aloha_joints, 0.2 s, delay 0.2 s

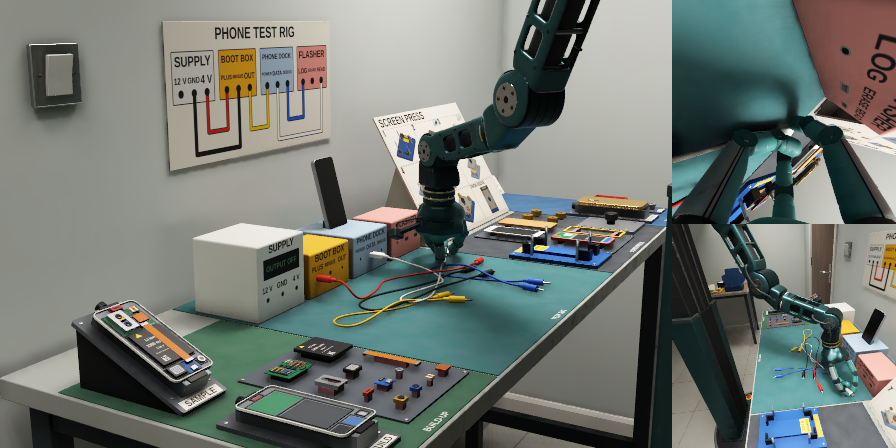R joints 26 18 55 -2 -71 42, 463 -259 12, 27 -62 -74, 28 -68 68, 13, tips 0 12 130, 13 8 156, -15 9 157. Torso joints 819. Base. Camera -381 1265 454, 57 -79 -22, -81 -59 -1
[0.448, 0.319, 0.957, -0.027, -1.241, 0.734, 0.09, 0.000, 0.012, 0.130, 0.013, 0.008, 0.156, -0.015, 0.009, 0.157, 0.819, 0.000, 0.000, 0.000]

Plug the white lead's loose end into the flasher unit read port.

[0.455, 0.273, 1.116, -0.026, -1.357, 0.724, 0.00, 0.000, 0.012, 0.130, -0.002, -0.001, 0.149, 0.000, 0.000, 0.150, 0.819, 0.000, 0.000, 0.000]
